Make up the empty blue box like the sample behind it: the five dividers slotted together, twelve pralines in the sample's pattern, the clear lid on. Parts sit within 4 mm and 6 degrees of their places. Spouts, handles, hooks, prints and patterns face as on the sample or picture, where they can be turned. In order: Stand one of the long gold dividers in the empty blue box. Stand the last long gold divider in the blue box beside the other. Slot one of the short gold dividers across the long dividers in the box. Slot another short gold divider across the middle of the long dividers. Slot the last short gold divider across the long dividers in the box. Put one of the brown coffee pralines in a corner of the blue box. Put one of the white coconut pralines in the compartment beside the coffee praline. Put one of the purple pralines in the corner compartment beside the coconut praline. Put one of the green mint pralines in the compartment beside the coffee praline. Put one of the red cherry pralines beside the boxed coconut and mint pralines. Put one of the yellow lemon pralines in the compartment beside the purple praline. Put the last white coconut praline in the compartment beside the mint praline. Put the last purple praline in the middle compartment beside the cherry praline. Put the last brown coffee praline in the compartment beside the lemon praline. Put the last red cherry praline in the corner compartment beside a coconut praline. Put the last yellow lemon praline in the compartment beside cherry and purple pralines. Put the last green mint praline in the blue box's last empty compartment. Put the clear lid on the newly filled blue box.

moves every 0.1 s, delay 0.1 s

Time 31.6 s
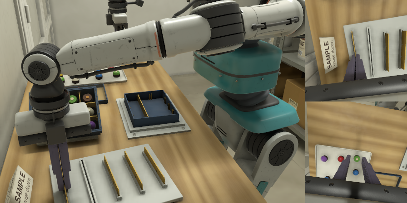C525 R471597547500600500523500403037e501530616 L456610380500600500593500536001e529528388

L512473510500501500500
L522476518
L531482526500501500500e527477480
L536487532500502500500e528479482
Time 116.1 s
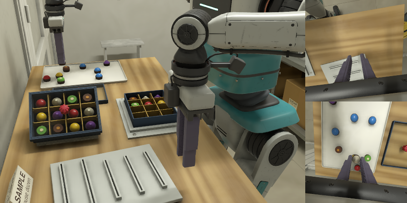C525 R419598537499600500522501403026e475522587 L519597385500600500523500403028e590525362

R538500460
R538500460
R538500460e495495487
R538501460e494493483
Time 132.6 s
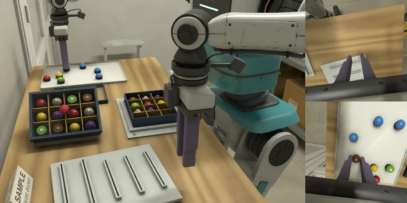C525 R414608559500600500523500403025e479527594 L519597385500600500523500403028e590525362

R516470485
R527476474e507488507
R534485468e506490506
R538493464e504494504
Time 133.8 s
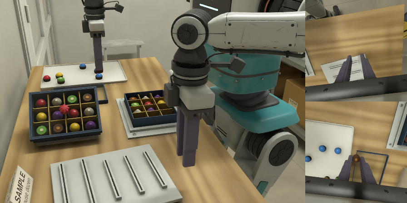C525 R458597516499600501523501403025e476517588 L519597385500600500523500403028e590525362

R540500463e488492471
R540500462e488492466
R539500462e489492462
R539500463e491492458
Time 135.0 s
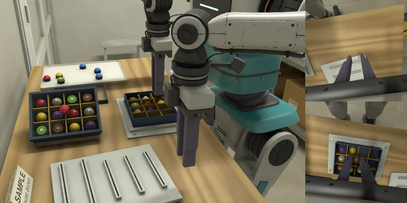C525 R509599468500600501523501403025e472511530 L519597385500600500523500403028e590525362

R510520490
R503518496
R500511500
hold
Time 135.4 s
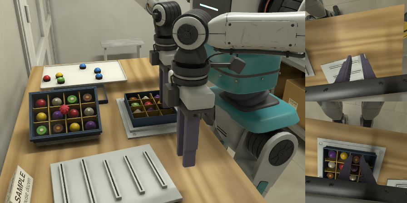C525 R511607465500600500523500403025e472515525 L519597385500600500523500403028e590525362

hold
hold
R500500500500500500512
hold
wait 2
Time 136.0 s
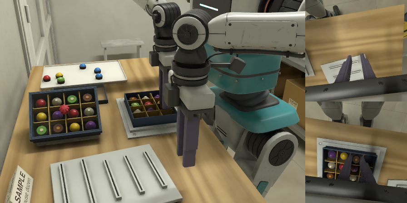C525 R511607466500600500523500403028e472515525 L519597385500600500523500403028e590525362

hold
hold
R499498501
R496490503
R490483506
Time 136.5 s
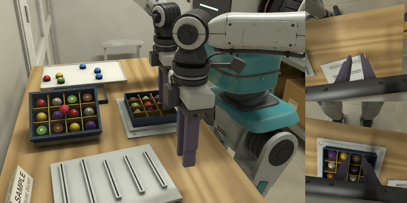C525 R511606466500600500523500403037e472514526 L519597385500600500523500403028e590525362

R477484514
R464490522e492494538
R457496526
R456499527
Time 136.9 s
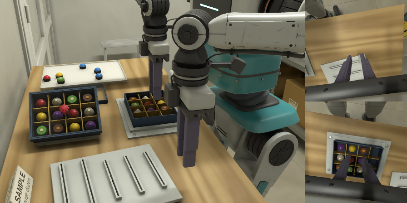C525 R499600473500600500523500403037e469512541 L519597385500600500523500403028e590525362

R456500527
R456500527
R456500527
R456500527e502504533
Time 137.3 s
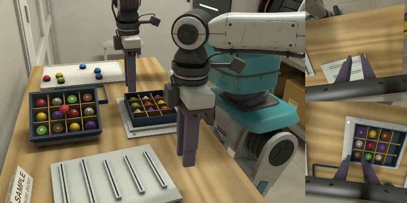C525 R480600485501600500523500403037e468515559 L519597385500600500523500403028e590525362

R456500527e504501530
R456500527
R456500526
R456500527
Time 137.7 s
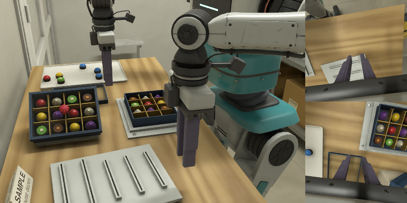C525 R461600497501600500523500403037e470517571 L519597385500600500523500403028e590525362

R456500527
R456500527
R456500527e502503508
R456500526e501503505
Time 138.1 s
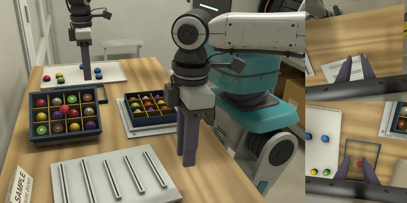C525 R441600509501600500523500403037e471520577 L519597385500600500523500403028e590525362

R455500526e500504502
R456500527e499504499
R456500527e498504495
R456501526
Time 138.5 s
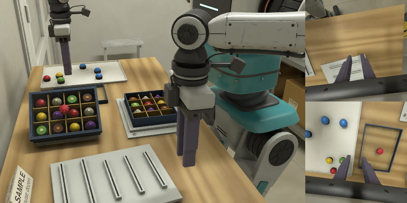C525 R422600521501600500523500403037e471522576 L519597385500600500523500403028e590525362

R456505526500500501500
R459509524
R470516518
R482520510
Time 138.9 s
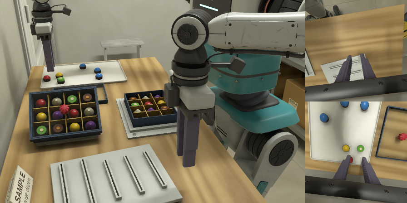C525 R404603532501600499523499403037e468527570 L519597385500600500523500403028e590525362

R491514504
hold
hold
hold
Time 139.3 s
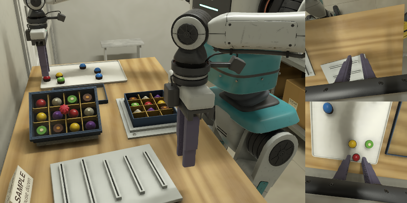C525 R401608534500600500523500403037e467530568 L519597385500600500523500403028e590525362

R500504500
R500509500
R500511500
R500510500
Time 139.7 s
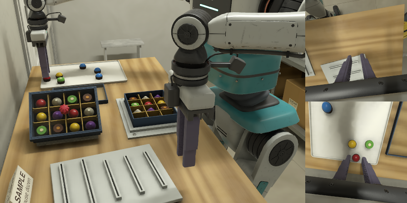C525 R401610534500600500523500403037e467531568 L519597385500600500523500403028e590525362

R500506500
hold
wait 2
R500500500500500500497
hold
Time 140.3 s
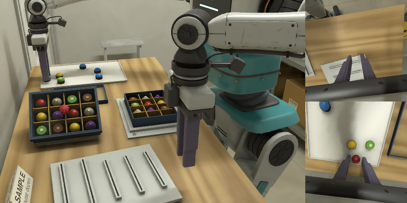C525 R401612534500600500523500403037e467532568 L519597385500600500523500403028e590525362

R500500500500500500496
hold
hold
R500500500500500500497
hold
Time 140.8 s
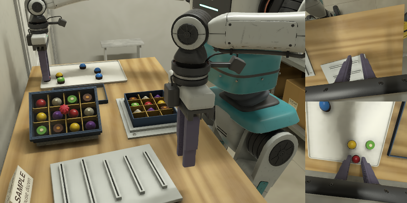C525 R401612534500600500523500403030e467532568 L519597385500600500523500403028e590525362

R500500500500500500497
hold
R500500500500500500497
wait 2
R501492499
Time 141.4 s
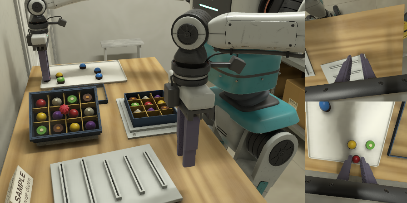C525 R401612534500600500523500403026e467532568 L519597385500600500523500403028e590525362

R503477497e502486504
R510469491499500500500e502480507
R521471481
R531480473499500499500
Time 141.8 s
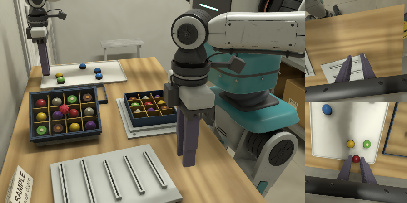C525 R404602531500600499523499403026e468525571 L519597385500600500523500403028e590525362

R537489467498500499500
R541496465
R541499464498500499500e501493501
R541500463e500492496
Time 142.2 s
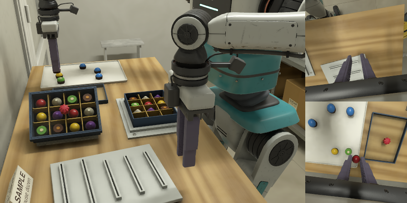C525 R418598519500600498523498403026e470522574 L519597385500600500523500403028e590525362

R542500463498500499500e499495494
R541500463498500499500e498497491
R541500464498500499500e498495488
R541500464498500498500e497495484
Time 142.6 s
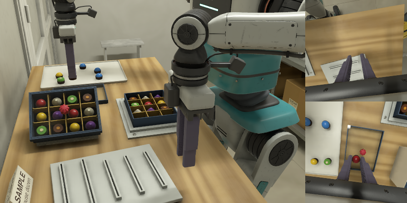C525 R438598500500600495523495403026e469519570 L519597385500600500523500403028e590525362

R541500464498500498500e497496482
R541500463498500499500e497496479
R541500463498500500500e497496476
R540499463498500499500e498495473
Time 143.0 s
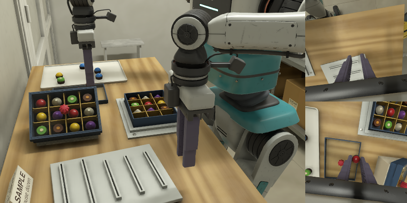C525 R456598484501600493522492403026e468516561 L519597385500600500523500403028e590525362

R541500464498500499500
R541500464498500499500
R541500464
R540500464498500499500e504496464
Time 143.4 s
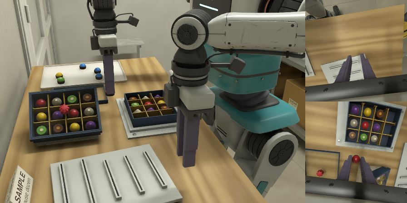C525 R474598468502599490522490403026e468515546 L519597385500600500523500403028e590525362

R540501464497500499500e506496463
R536505468
R528511476
R517515485
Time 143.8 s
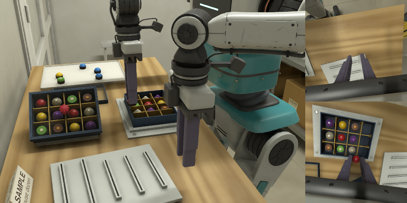C525 R490600454503599488522488403026e470515531 L519597385500600500523500403028e590524362

R506517494499499500500
R501513499
R499506500499500500500
hold
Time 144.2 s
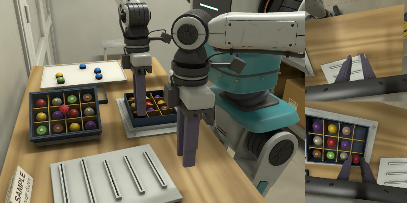C525 R493606451503599487523487404026e470518529 L519597385500600500523500403028e590525362

hold
hold
R500500500500500500511
hold
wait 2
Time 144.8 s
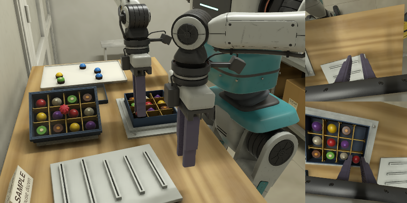C525 R493606451503599487523487404032e470518529 L519597385500600500523500403028e590525362

hold
hold
R498495502
R495487506500499500500
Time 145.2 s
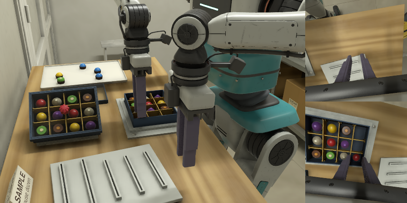C525 R493606451503599487523487404037e470518529 L519597385500600500523500403028e590525362

R487484515501496500500
R476489527501493501500e495493529
R467494535501491501500
R464498539502490500500
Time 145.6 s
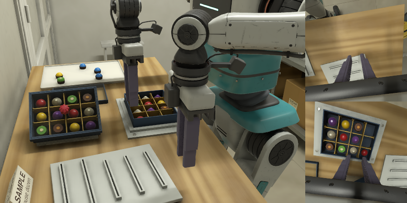C525 R483600462503599488532488406037e468515542 L519597385500600500523500403028e590525362

R464500540502490501500
R464500539502491501500
R464500539502491501500e501502535
R464501539502490501500e503501533
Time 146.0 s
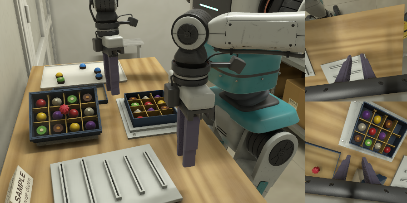C525 R470600477504599490543490410037e467517555 L519597385500600500523500403028e590525362

R464500539502490502500e504503531
R464500539502491502500e505504529
R464500539502491501500e506503528
R464500539502490501500e506504524
